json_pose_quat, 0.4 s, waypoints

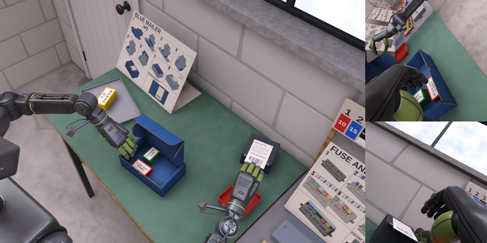R 651 -366 979, 87 16 -46, 45 8 89, 29, tips 15 25 124, 21 69 125, 4 69 125, -13 69 122, -27 71 109. L 452 60 959, 18 -2 -98, 4 100 -1, 74, tips 15 -2 125, 21 -91 125, 4 -91 125, -12 -92 122, -27 -94 108. Base. Camera 18 -572 2012, 50 39 -77, 61 -79 0
{"right": {"position": [0.651, -0.366, 0.979], "rotation": [0.332, 0.546, 0.657, 0.400], "gripper": 0.029, "thumb": [0.015, 0.025, 0.124], "index": [0.021, 0.069, 0.125], "middle": [0.004, 0.069, 0.125], "ring": [-0.013, 0.069, 0.122], "little": [-0.027, 0.071, 0.109]}, "left": {"position": [0.452, 0.060, 0.959], "rotation": [0.089, 0.020, 0.996, -0.006], "gripper": 0.074, "thumb": [0.015, -0.002, 0.125], "index": [0.021, -0.091, 0.125], "middle": [0.004, -0.091, 0.125], "ring": [-0.012, -0.092, 0.122], "little": [-0.027, -0.094, 0.108]}, "base": [0.000, 0.000, 0.000]}

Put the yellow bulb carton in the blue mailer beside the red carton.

{"right": {"rotation": [0.333, 0.545, 0.657, 0.399]}, "left": {"position": [0.485, 0.144, 0.961], "rotation": [0.118, -0.005, 0.993, 0.002], "gripper": 0.064, "thumb": [0.015, -0.009, 0.125], "index": [0.021, -0.085, 0.125], "middle": [0.004, -0.087, 0.125], "ring": [-0.012, -0.087, 0.122], "little": [-0.027, -0.090, 0.109]}}
